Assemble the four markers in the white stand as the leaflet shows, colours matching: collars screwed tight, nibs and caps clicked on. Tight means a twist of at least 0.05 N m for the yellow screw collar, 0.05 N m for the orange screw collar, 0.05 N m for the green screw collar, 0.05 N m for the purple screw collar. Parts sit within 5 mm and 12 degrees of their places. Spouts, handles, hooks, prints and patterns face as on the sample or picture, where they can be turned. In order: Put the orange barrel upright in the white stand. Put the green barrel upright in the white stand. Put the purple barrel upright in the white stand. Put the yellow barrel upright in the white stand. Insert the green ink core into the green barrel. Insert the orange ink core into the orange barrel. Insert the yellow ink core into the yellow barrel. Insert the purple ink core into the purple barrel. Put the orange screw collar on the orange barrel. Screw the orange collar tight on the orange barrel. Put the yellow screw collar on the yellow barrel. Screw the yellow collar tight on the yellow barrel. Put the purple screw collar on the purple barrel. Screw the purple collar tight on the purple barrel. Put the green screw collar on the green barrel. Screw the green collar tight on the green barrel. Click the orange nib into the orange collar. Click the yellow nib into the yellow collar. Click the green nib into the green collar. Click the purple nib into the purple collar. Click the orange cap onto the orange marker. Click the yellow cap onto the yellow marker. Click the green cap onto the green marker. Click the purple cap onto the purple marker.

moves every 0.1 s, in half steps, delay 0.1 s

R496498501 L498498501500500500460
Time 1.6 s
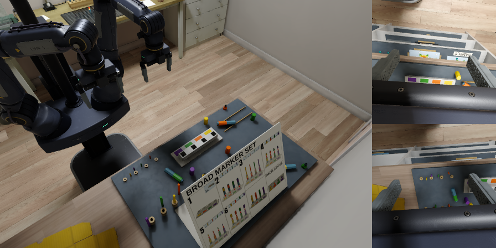C551 R431636388500600500577500563110e354588391 L470654444500600500577500563110e415590500

L508506498498496499460
L525518493496490495460
L547532484494482493500
L567542478491474490460
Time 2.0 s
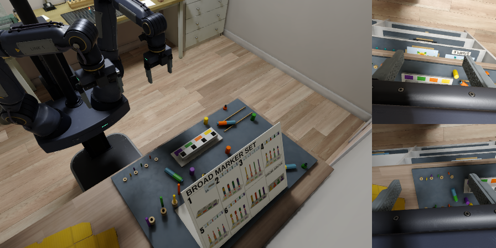C551 R431636389500600500577500563110e354588391 L474657443502600498574500567089e417589498

L581550476488470489460
L587552477489470484464
L587552477489468484500
L586552475491468484500
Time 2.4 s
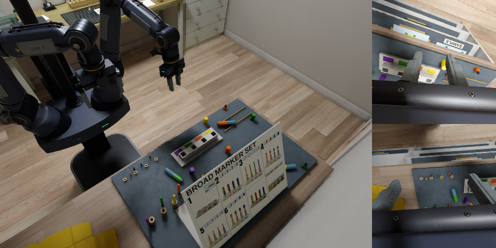C551 R431636389500600500577500563110e354588391 L493669437512599492556500583031e428588489

L589554476491468484500
L589552476491468482500
L588552479492468481500
L589554478494466481500
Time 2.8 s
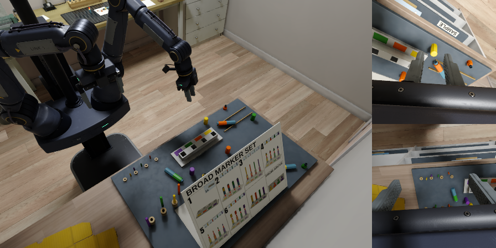C551 R431636389500600500577500563110e354588391 L512681432525596491535500594031e440591480

L585550477495468483500
L579546479495472483500
L566538485498476486500
L547526488499482490500
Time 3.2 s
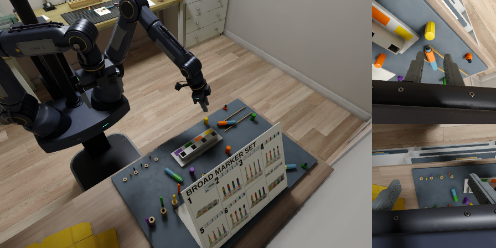C551 R431636389500600500577500563110e353588391 L529692428537593495515500599031e452596469

L527514492498490492500
hold
L500498500
hold
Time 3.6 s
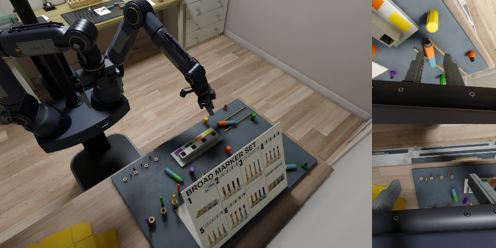C551 R431636389500600500577500563110e353588391 L533694427540592495511500599031e454598466

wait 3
L494496502
hold
L496496499
hold
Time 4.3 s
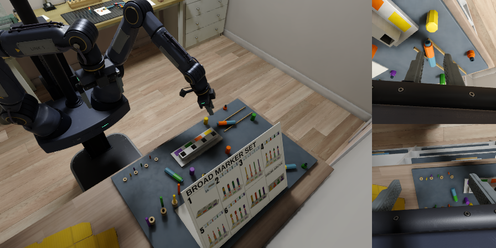C551 R431636389500600500577500563110e353588391 L533693427540592495511500599031e454598466

hold
L518510497501492496500
L540522493500484492500
L559536487501478489500
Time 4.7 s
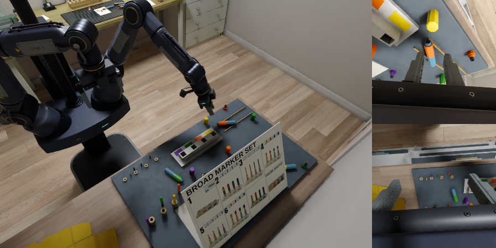C551 R431635389500600500577500563110e354588391 L534694426541591496509500600031e455598465

L566540485500476487500
L557534488500480487500
L540522493499484490500
L520508496
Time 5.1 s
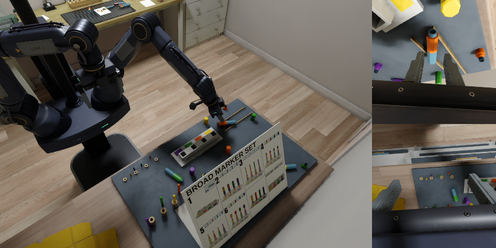C551 R431636388500600500577500563110e353588391 L548703423548587504492500600031e463607452

L506502498
hold
hold
L496516501
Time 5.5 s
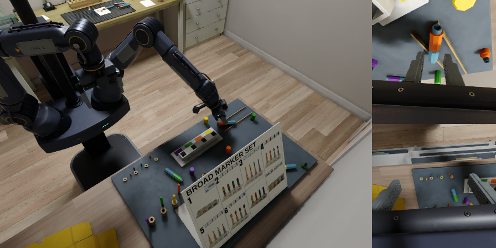C551 R431636389500600500577500563110e353588391 L550704423549587505489500599031e464608451

L496534501
L496540501
L498532501
L496516501
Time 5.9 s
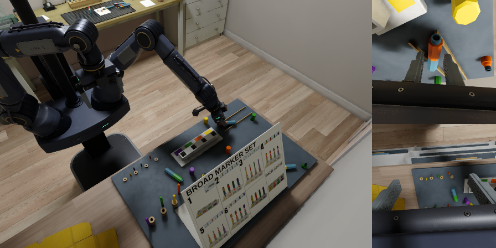C551 R431636389500600500577500563110e353588391 L550711423549587505490500599031e466611448

hold
hold
L498498499502500499497
hold
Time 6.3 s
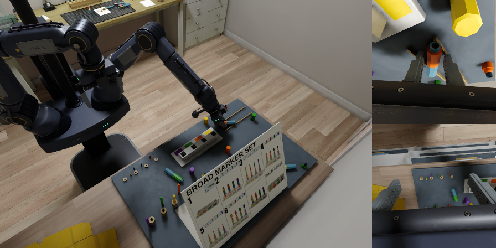C551 R431636389500600500577500563110e353588391 L550712423550587505490500599031e466611448

hold
hold
hold
L498498501499500498497
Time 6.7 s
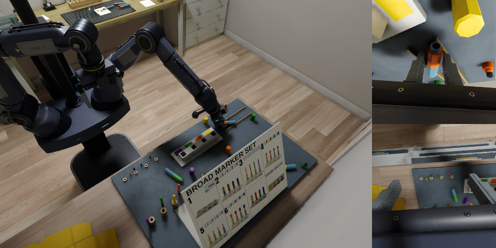C551 R431636389500600500577500563110e353588391 L550712423550587506490499599028e466612447

hold
L496498501500500500497
hold
L498496501500500500497
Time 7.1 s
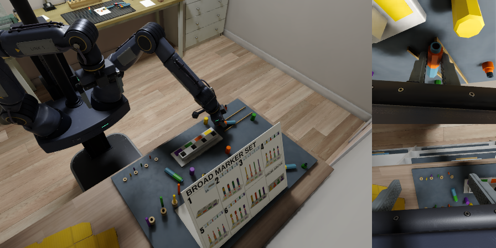C551 R431636389500600500577500563110e353588391 L550712423550586506490499599022e466611447

hold
L498498501500500500497
hold
hold
L498496499500500500497
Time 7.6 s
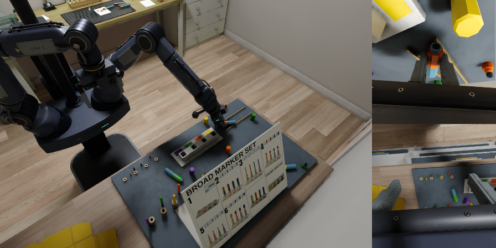C551 R431636389500600500577500563110e353588391 L550712423550587506490499599019e466612447

hold
hold
L496498501
hold
L498494501
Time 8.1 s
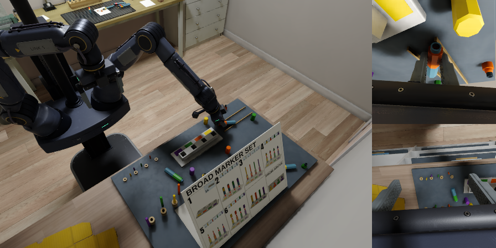C551 R431636389500600500577500563110e353588391 L550712423550587506490499599019e466611447

L498472499
L493450498499496504500
L483436492497484518500
L473438487493470533500
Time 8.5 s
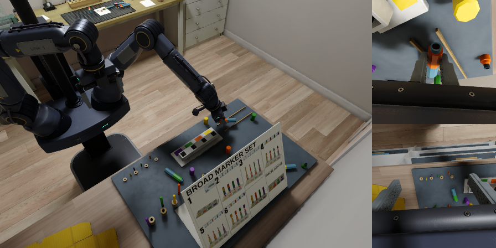C551 R431635389500600500577500563110e353588391 L548704422545589507485500599019e464609450

L464452477488462543500
L461470472484458546500
L459476468481456547500
L459478468478458546500
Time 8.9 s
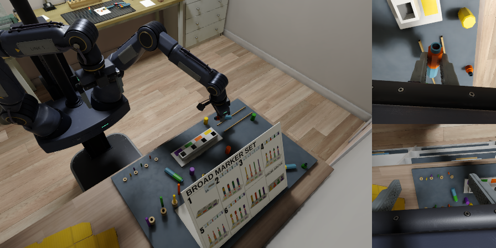C551 R431636389500600500577500563110e353588391 L541696417512599506457500590019e469613450

L459476468473458543500
L461476468471456542500
L463474465466456539500
L464472463463456536500
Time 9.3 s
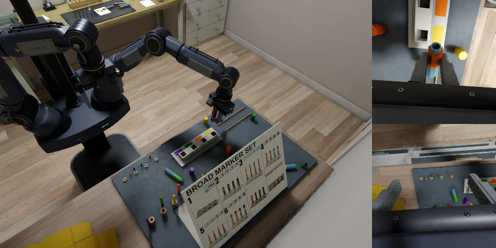C551 R431636389500600500577500563110e353588391 L534692410483597484431500572019e474619453

L467470464461458532500
L468470463459458531500
L472468462457456525500
L474468462454456522500
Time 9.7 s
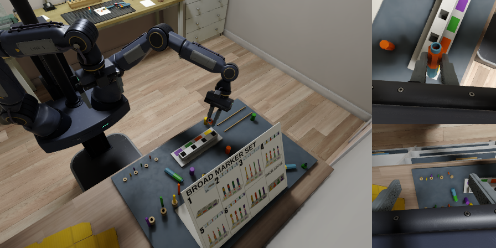C551 R431636389500600500577500563110e353588391 L528687403473585454414500551019e474618459

L474466462453458518500
L477472463453458516500
L481494470460464512500e490490551
L486520479467472508500
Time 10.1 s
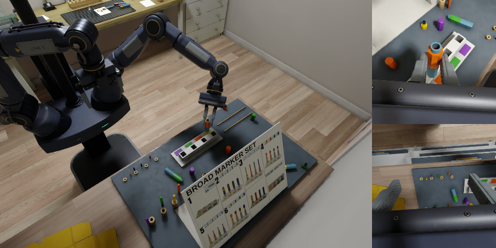C551 R431635389500600500577500563110e353588391 L523681394484558420402500520019e470612473

L490538488480482502500
L494540495492492500500
L497524497
hold
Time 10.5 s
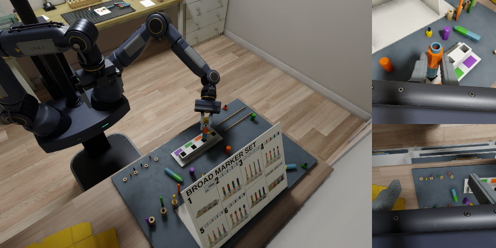C551 R431636389500600500577500563110e353588391 L522689393490550414401500511019e472615476

L496498501
hold
hold
L498502499
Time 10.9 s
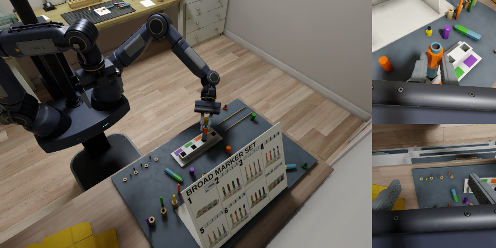C551 R431636389500600500577500563110e353588391 L522689393490550414401500511019e472615476

L498506499
L496506499
L496506499
L496506499
